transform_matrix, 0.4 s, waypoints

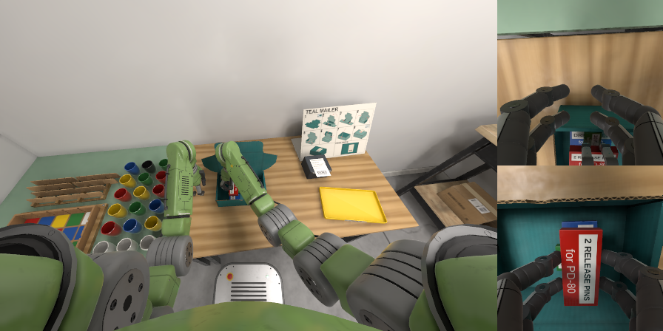R 506 76 75, -1 -2 -100, -6 100 -2, 39, tips 18 -26 146, 18 29 146, -18 28 146, -18 -27 146. L 465 230 125, 0 0 -100, 100 6 0, 24, tips 19 20 147, 18 -20 146, -18 -20 147, -18 21 147. Base. Head 0 54. Camera 107 3 807, 58 0 -81, 0 -100 0
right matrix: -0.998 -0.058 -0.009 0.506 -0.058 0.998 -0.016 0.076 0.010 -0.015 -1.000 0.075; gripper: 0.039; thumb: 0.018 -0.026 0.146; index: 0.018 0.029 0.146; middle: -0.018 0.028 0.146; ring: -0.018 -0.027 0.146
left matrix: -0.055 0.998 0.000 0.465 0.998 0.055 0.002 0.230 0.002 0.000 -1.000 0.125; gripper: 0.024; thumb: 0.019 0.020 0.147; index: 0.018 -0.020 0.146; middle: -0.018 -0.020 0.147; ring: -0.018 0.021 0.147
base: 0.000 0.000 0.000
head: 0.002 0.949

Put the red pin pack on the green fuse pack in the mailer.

right matrix: -0.998 -0.058 -0.004 0.506 -0.058 0.998 -0.006 0.076 0.004 -0.006 -1.000 0.048; gripper: 0.024; thumb: 0.018 -0.016 0.143; index: 0.018 0.013 0.142; middle: -0.018 0.012 0.142; ring: -0.018 -0.012 0.142
left matrix: -0.055 0.999 0.000 0.465 0.999 0.055 0.004 0.229 0.004 0.000 -1.000 0.125; gripper: 0.025; middle: -0.018 -0.021 0.147
